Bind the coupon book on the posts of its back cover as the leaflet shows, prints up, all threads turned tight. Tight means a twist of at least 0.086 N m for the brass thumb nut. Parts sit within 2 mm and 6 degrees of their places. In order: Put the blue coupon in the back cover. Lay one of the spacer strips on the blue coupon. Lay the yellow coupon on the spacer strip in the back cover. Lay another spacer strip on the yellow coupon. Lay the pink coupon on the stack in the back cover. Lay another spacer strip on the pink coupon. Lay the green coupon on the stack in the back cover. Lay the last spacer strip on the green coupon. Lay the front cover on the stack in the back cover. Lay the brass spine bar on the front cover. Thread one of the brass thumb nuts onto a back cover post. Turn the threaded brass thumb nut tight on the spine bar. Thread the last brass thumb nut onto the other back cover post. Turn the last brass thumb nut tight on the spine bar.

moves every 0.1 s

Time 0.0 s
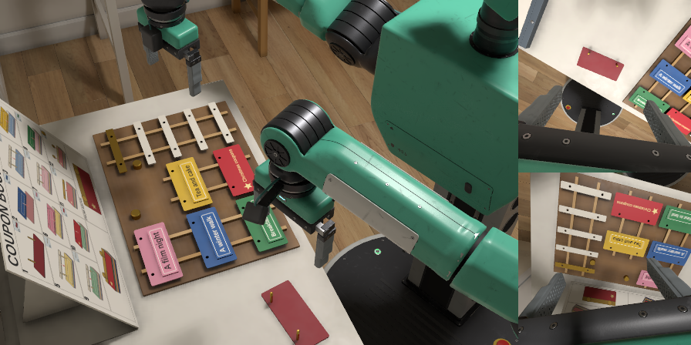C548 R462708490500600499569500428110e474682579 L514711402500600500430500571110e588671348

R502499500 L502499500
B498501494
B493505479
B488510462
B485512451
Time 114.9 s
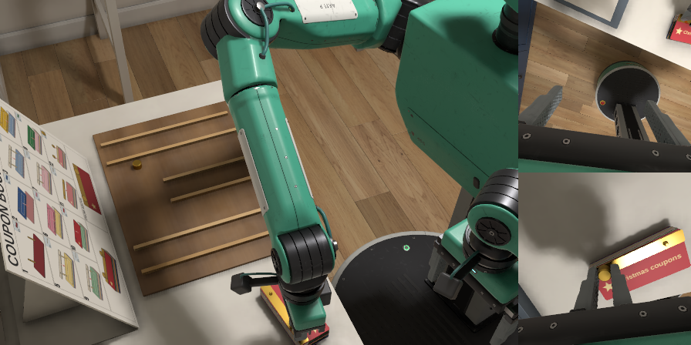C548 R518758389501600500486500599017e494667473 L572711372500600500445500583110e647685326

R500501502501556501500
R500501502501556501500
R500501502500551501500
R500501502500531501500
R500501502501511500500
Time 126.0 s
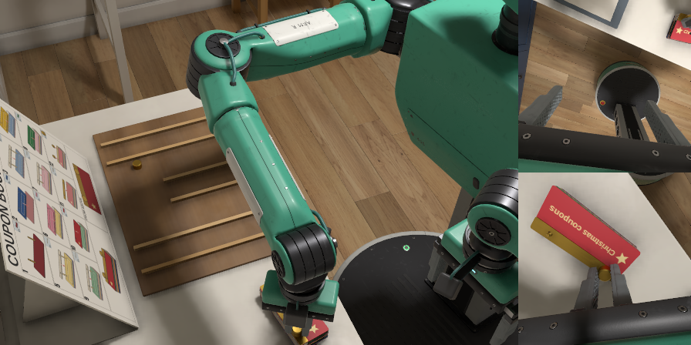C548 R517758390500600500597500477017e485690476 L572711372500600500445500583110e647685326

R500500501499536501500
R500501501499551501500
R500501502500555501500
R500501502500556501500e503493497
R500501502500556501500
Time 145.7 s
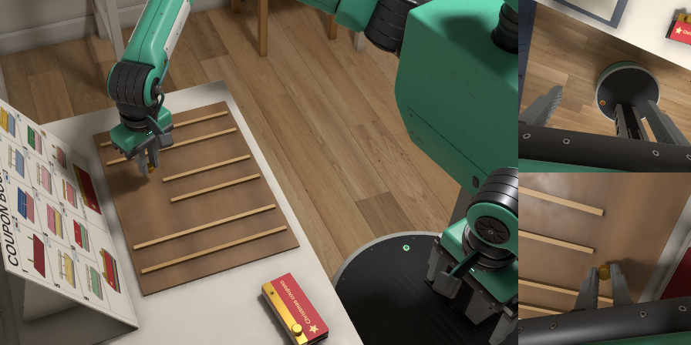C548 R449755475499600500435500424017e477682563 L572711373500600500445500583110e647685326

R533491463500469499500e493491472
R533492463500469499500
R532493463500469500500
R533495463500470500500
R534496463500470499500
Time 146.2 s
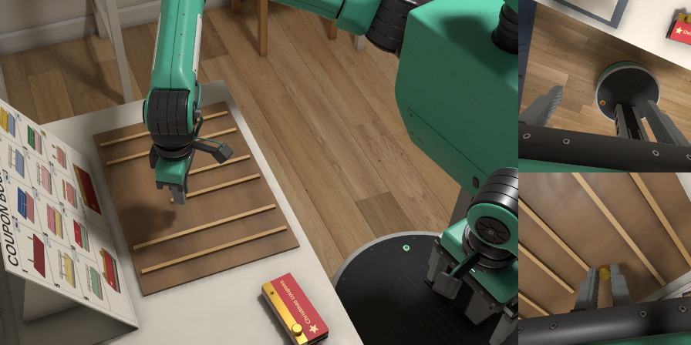C548 R467752453500600501490501401017e474678546 L572711373500600500445500583110e647685326

R533496462499469499500e496496462
R533497462499469500500e498496460
R533498463500470500500e499498459
R533498463500469499500e500501458
R533498462499469499500e502502458
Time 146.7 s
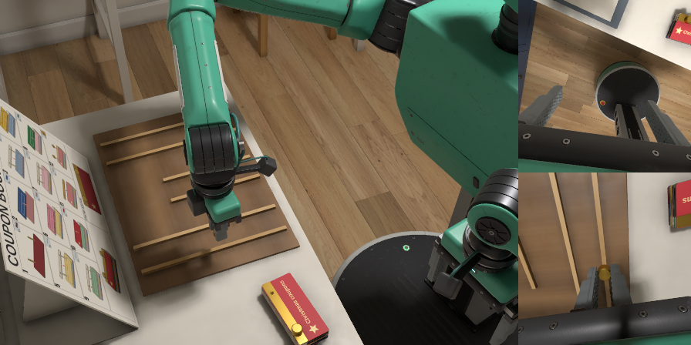C548 R485750432500600501548500412017e473677524 L572711372500600500445500583110e647685326

R533500463499470500500e504503457
R533501463499470500500
R532501464500469500500
R530503467500469500500
R526504470499469500500
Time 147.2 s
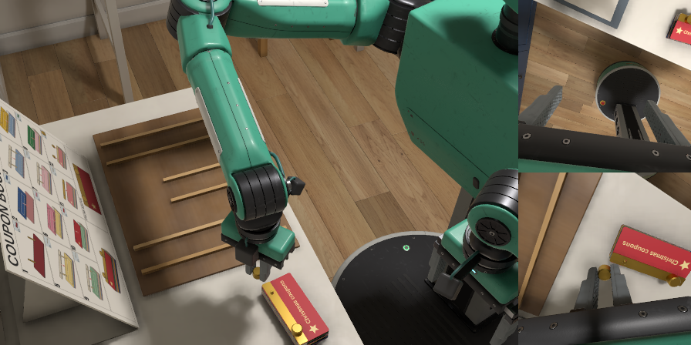C548 R502752411500600501589500455017e476679501 L572711372500600500445500583110e647685326

R520506478499469500500e507509473
R514508487500472499500e505507482
R506504494500483500500e502505492
R502501499499494500500e501503496
hold
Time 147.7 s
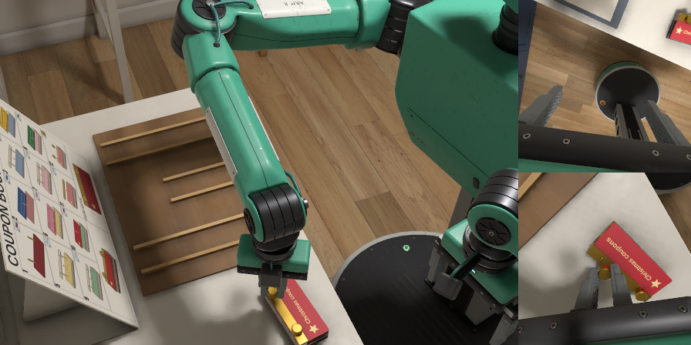C548 R507755405500600500599500487017e478682492 L572711372500600500445500583110e647685326

hold
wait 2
R500499502
R499499503
hold
hold
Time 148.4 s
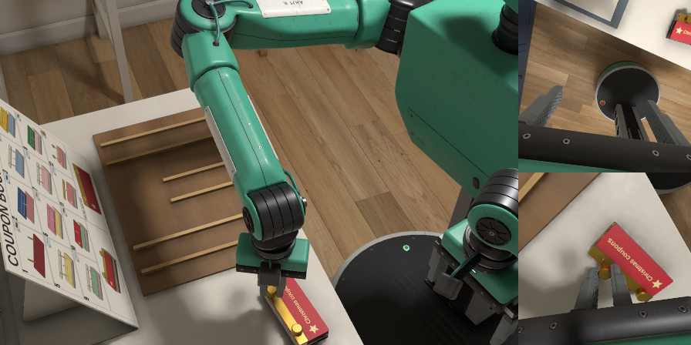C548 R507755406500600500599500487017e478682493 L572711372500600500445500583110e647685326

hold
R501501505
R501504509
R500504507
R500503503
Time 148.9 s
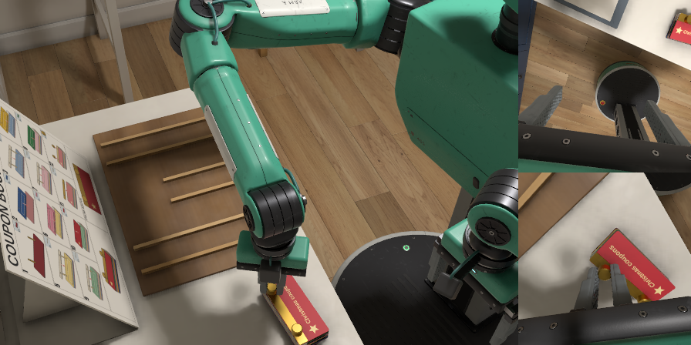C548 R507756408500600500599500487017e477683495 L572711372500600500445500583110e647685326

R501503501
R501504501
R500504502
R500505502500500500500
R500503502
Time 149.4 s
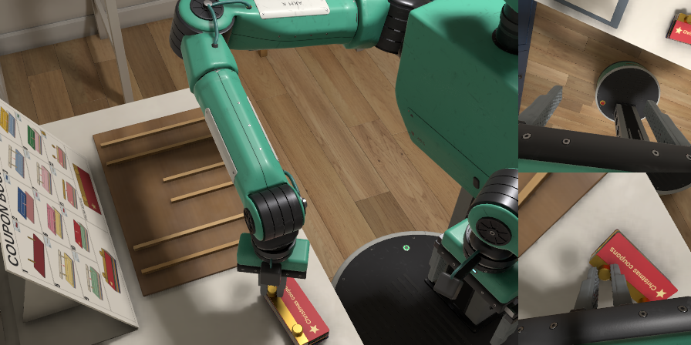C548 R507758408500600500599500487017e477684494 L573711372500600500445500583110e647685326

R500503502500504500500
R500503502500525500500
R500503502500547500500
R500503502500556500500e503494496
R500503502500558501500
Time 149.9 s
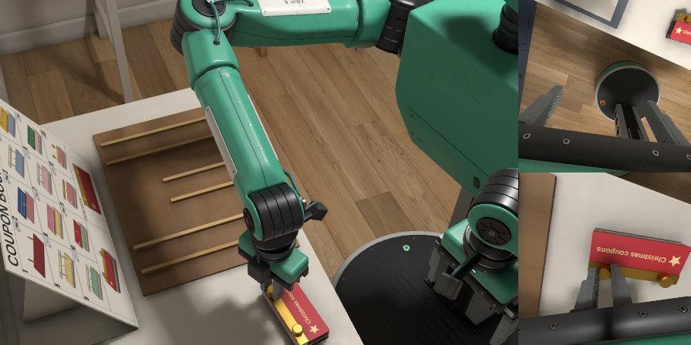C548 R507758408500600500567500426017e478682494 L572711372500600500445500583110e647685326

R500503502500559501500
R500503502500558500500e503492497
R500503502500558500500
R500503502500559501500
R500503502500559501500e505490496
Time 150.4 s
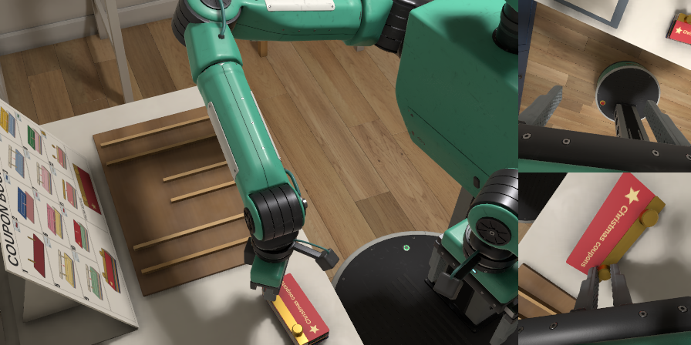C548 R507758408500600500463500407017e479676493 L572711372500600500445500583110e647685326

R500503502500558500500
R500503502500558500500
R500503502500559501500e506488495
R500503502500559501500
R500504502500558501500e508487494
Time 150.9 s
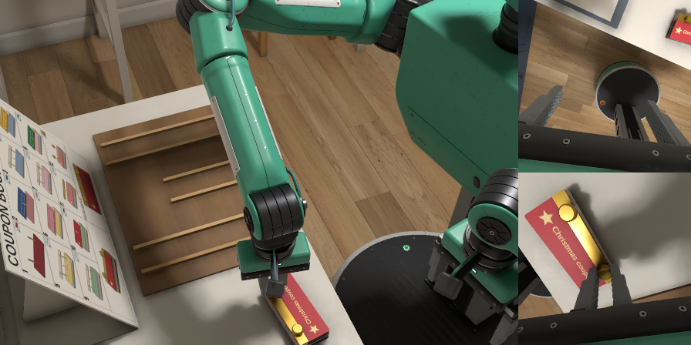C548 R507758408500600500400500492017e483669492 L572711372500600500445500583110e647685326

R500504502500558501500e509486494
R500504502500559501500e510486493
R500503503501559500500e510486492
R500503503501558500500
R500503502501558501500
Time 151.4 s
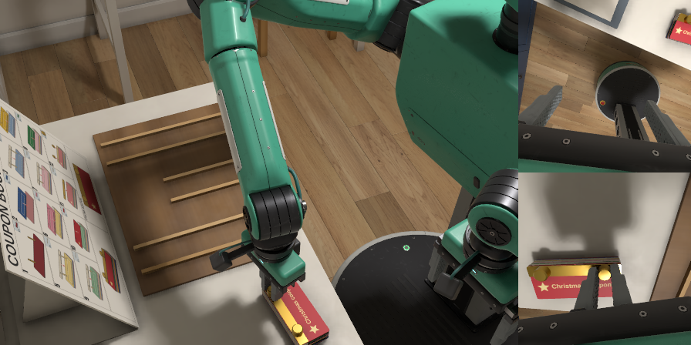C548 R507758408501600500449501586017e488660489 L572711372500600500445500583110e647685326

R500503502501559501500
R500503502500559501500
R500503502500558501500e519482488
R500503502501558501500
R500503502501555501500
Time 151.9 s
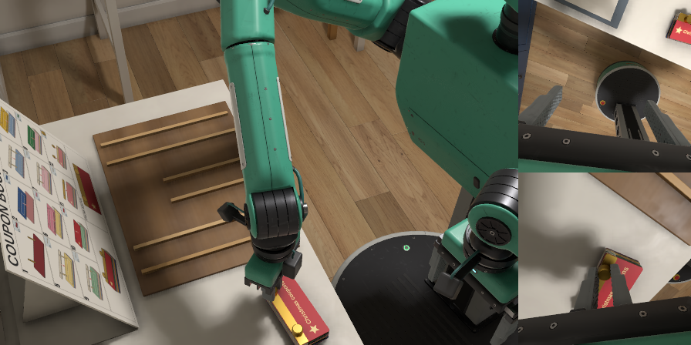C548 R507758408500600500554500584017e497650484 L573711372500600500445500583110e647685326

R500503502501534501500
R500503502500512500500
R500503502500502500500
hold
R500503502500500500510
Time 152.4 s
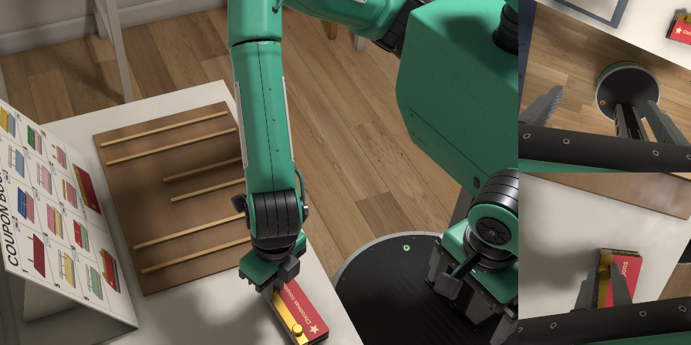C548 R507758408500600500570500572017e500647483 L572711372500600500445500583110e647685326

hold
hold
hold
R501498502500496500500
R501498502500476500500e486513506
